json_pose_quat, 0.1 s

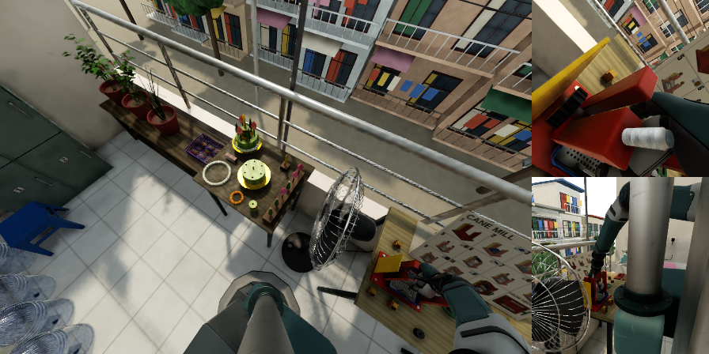R 385 550 80, 14 -30 -94, 14 95 -28, 61, tips 15 9 124, 20 84 125, 4 86 125. Base. Head 125 61. Camera -98 227 895, -28 40 -87, 82 57 0
{"arm": {"position": [0.385, 0.550, 0.080], "rotation": [0.080, 0.059, 0.984, -0.147], "gripper": 0.061, "thumb": [0.015, 0.009, 0.124], "index": [0.020, 0.084, 0.125], "middle": [0.004, 0.086, 0.125]}, "base": [0.000, 0.000, 0.000], "head": [2.182, 1.064]}

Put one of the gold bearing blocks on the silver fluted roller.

{"arm": {"position": [0.385, 0.549, 0.079], "rotation": [0.079, 0.059, 0.984, -0.147], "gripper": 0.064, "thumb": [0.015, 0.008, 0.124], "index": [0.021, 0.085, 0.125]}, "head": [2.180, 1.064]}
